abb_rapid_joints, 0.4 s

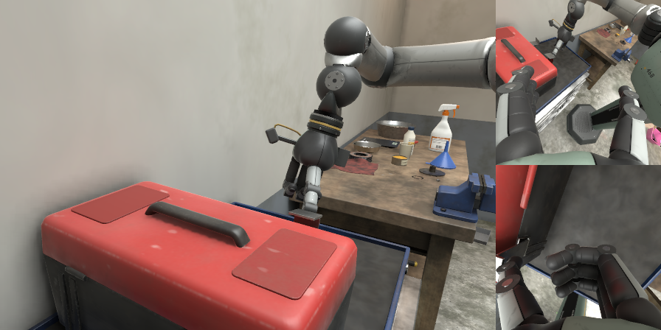R joints 67 76 -59 126 -85 -10 -116, 472 -347 139, 30 8 -95, -26 -95 -16, 55, tips 0 -95 131, 23 -22 98, 0 -22 98, -23 -22 98. L joints 141 55 -136 119 -2 51 -165, 433 54 393, -19 -86 -47, -97 11 19, 126, tips 0 76 145, 23 -74 147, 0 -74 147, -23 -74 147. Torso joints 862. Camera 723 196 403, -26 -92 -30, -96 27 4
T_ROB_R: MoveAbsJ [66.9,75.9,-59.2,125.8,-84.7,-9.6,-116.4], vmax, fine, tool0;
T_ROB_R: g_MoveTo 55.2;
T_ROB_R: Set_thumb [0.0,-94.6,131.5];
T_ROB_R: Set_index [23.0,-21.6,97.6];
T_ROB_R: Set_middle [0.0,-21.6,97.6];
T_ROB_R: Set_ring [-23.0,-21.6,97.6];
T_ROB_L: MoveAbsJ [141.0,54.7,-135.6,118.8,-2.4,50.9,-164.7], vmax, fine, tool0;
T_ROB_L: g_MoveTo 126.1;
T_ROB_L: Set_thumb [0.0,75.8,144.9];
T_ROB_L: Set_index [23.0,-74.1,146.5];
T_ROB_L: Set_middle [0.0,-74.1,146.5];
T_ROB_L: Set_ring [-23.0,-74.1,146.5];
Set_torso [862.1];

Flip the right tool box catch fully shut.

T_ROB_R: MoveAbsJ [74.8,74.4,-66.7,124.9,-84.3,-8.7,-115.0], vmax, fine, tool0;
T_ROB_R: g_MoveTo 53.2;
T_ROB_R: Set_thumb [0.0,-93.3,133.8];
T_ROB_R: Set_index [23.0,-21.5,97.9];
T_ROB_R: Set_middle [0.0,-21.5,97.9];
T_ROB_R: Set_ring [-23.0,-21.5,97.9];
T_ROB_L: MoveAbsJ [141.2,54.8,-135.5,118.9,-2.4,51.1,-164.5], vmax, fine, tool0;
Set_torso [859.4];
